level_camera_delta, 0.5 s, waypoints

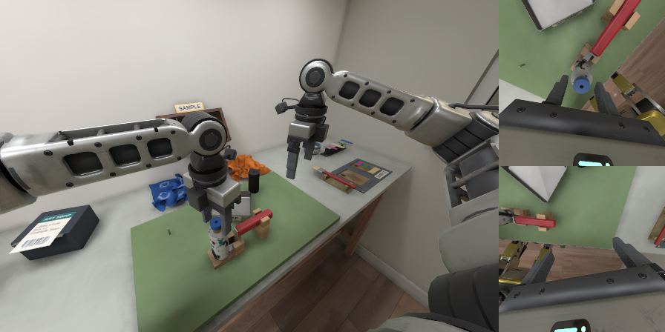R 138 225 388, 0 100 0, 60 0 80, 110. L -74 301 255, 0 100 -1, 82 0 -58, 50. Base. Camera 1269, 0 51 86, 100 0 0

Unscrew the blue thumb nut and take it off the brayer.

R500500500 L500500500501500500470 B500500500
